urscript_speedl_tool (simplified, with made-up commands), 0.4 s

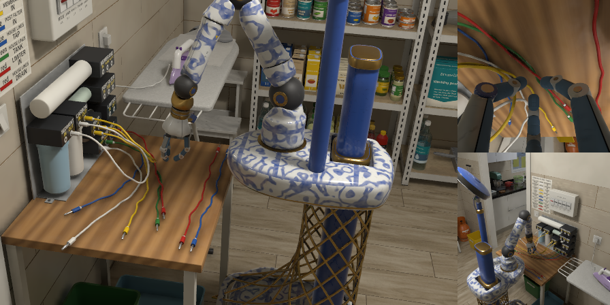R -150 969 1729, -19 98 -1, 45 8 -89, 24, tips 0 -20 147, 17 10 147, -17 10 146. Base. Camera 1075, 2 48 88, 100 -4 0

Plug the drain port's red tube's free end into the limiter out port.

speedl(in_tool([-0.087, 0.196, 0.023, -0.12, 0.28, -0.39]), a=5)
rq_move(212)
set_thumb([0.000, 0.000, 0.000])
set_index([0.000, 0.000, 0.000])
set_middle([0.000, 0.000, 0.000])
set_base([0.000, 0.000, 0.000])
